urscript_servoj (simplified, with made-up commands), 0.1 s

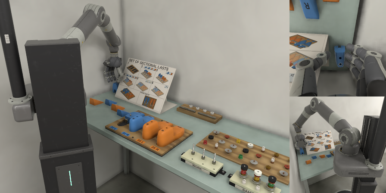R joints 42 54 13 74 -30 62 -74, 613 -379 112, 0 0 -100, 86 50 0, 45, tips 0 -34 176, 30 34 178, 0 34 178, -30 34 178. Torso joints 862. Base. Camera -1132 -25 709, 88 -29 -38, -32 -95 1
servoj([0.7365, 0.9446, 0.2245, 1.2936, -0.5183, 1.0851, -1.2854])
rq_move(179)
set_thumb([0.000, -0.034, 0.176])
set_index([0.030, 0.034, 0.178])
set_middle([0.000, 0.034, 0.178])
set_ring([-0.030, 0.034, 0.178])
set_torso([0.862])
set_base([0.000, 0.000, 0.0000])

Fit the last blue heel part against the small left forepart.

servoj([0.7521, 0.9346, 0.2246, 1.3141, -0.5150, 1.0726, -1.2931])
rq_move(164)
set_thumb([0.000, -0.041, 0.176])
set_index([0.030, 0.037, 0.178])
set_middle([0.000, 0.038, 0.178])
set_ring([-0.030, 0.037, 0.178])
set_base([0.000, 0.000, -0.0001])
